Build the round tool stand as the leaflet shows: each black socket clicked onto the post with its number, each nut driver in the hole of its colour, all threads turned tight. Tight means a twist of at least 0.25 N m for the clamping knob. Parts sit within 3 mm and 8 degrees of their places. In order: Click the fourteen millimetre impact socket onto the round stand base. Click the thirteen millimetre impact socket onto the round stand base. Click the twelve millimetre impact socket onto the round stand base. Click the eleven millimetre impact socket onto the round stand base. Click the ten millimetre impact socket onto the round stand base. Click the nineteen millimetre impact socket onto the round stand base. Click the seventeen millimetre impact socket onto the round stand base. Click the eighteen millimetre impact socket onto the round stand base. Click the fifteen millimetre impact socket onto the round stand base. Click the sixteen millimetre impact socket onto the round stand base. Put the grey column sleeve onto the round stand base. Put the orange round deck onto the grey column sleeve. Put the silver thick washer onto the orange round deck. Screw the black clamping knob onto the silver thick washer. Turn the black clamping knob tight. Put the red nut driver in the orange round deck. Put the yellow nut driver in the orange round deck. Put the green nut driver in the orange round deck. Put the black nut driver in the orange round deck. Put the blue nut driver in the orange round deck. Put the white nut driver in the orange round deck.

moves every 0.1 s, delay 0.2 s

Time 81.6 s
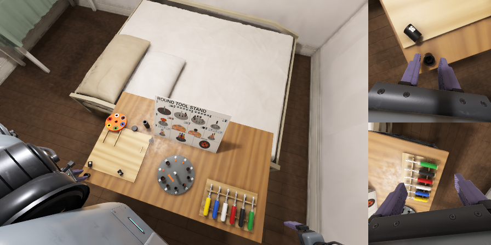C568 R599677205500600500513500401094e605573140 L354741264519597518568500427036e362608279

L500509501
L501519502
L502523500
L501521500500501501464
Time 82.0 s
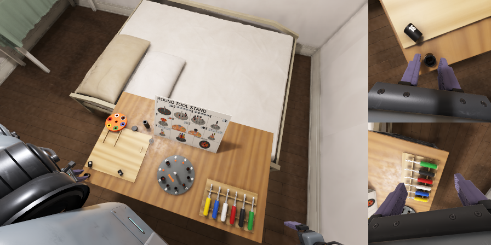C568 R599677205500600500513500401094e605573140 L354745265519597518568500427036e363611277

L500512500
L500504501500500500500
hold
hold
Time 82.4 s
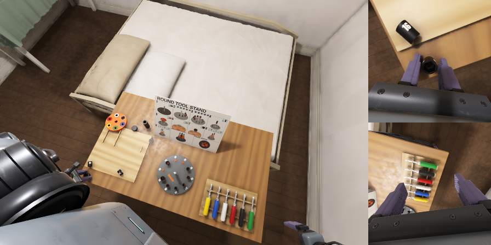C569 R599676205500600500513500401094e605573140 L354751265519597518568500427032e365616273

hold
L500498500
L500492500
L501484500
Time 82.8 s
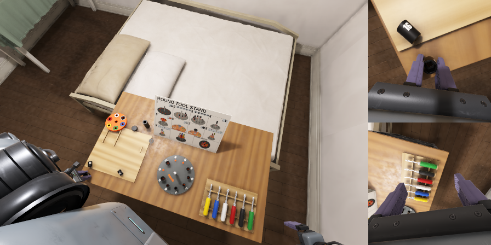C569 R599677205500600500513500401094e605573140 L354751265519597518568500427026e365615274

L508479500500502500500
L519477501500504500500
L538481503500508499500
L553486504499511499500
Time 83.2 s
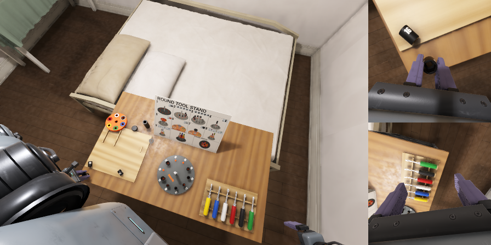C569 R599677205500600500513500401094e605573140 L358742265519597517566501425026e362608281

L561490504499513500500
L564492504500514500500
L564494504500514500500
L565496504500514499500
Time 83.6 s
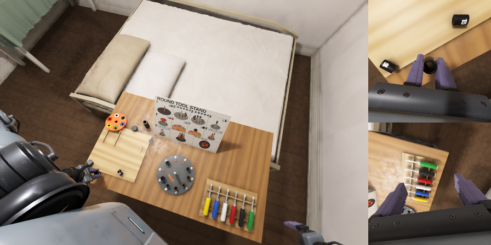C568 R599677205500600500513500401094e605573140 L383737267522597513550500414026e364602290

L565497504500514499500
L565497504499513500500
L565498504499513500500e516513511
L565499504500514500500
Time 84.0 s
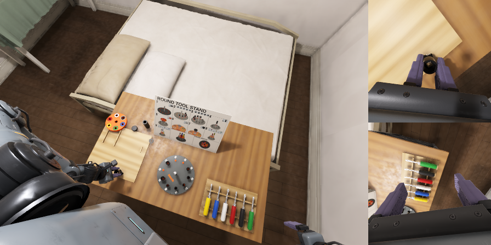C568 R599677205500600500513500401094e605573140 L412736269524597508531500405026e368604295

L565500504500514500500
L565501504500513500500
L564502504500514500500
L562503504499513500500
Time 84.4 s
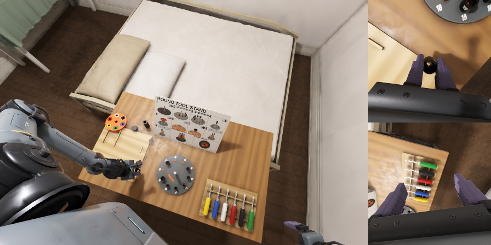C569 R599677205500600500513500401094e605573141 L441736271525597503511500401026e377613298

L555505504500511500500
L544507503500509500500
L527511501500506500500
L512513501500503500500
